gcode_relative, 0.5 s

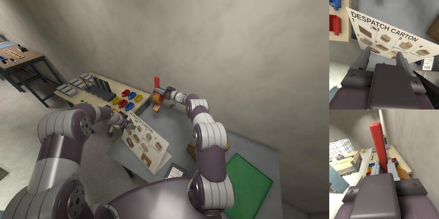R 726 -169 415, 75 66 0, 66 -75 -4, 22. L 527 73 323, 31 -34 -89, -75 -66 -1, 75. Base. Camera 16 -26 962, 66 -18 -73, -26 -97 0

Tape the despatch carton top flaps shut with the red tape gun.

T1 G91 G1 X2.5 Y3.7 Z-0.8 A-0.1 B0.1 C0.0 S12.0
T2 G91 G1 X2.1 Y3.5 Z-1.2 A-0.1 B0.2 C0.0 S74.8
M100 (base) -22.6 -35.5 -3.1
